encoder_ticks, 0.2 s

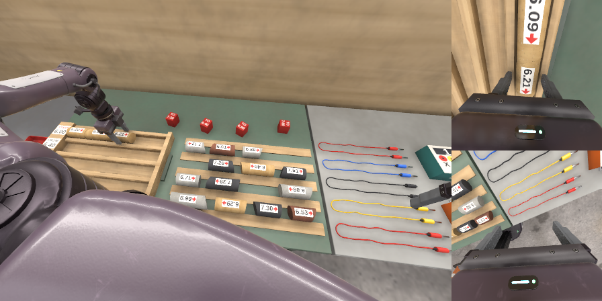R joints -16 127 12 117 -66 28 132, 409 -368 257, 0 0 -100, -1 -100 0, 110. L joints 91 87 -117 69 -66 9 3, 342 644 50, 0 0 -100, 95 33 0, 63. Torso joints 778. Base. Head 26 57. Camera 118 32 652, 49 24 -84, 43 -90 0
1867,3491,2182,3374,1297,2363,3551,110,3083,3039,722,2833,1298,2151,2081,63,778,0,0,2048,2341,2696

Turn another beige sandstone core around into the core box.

1868,3491,2181,3374,1297,2363,3551,110,3117,3062,760,2850,1231,2123,2059,63,778,0,0,2048,2341,2696
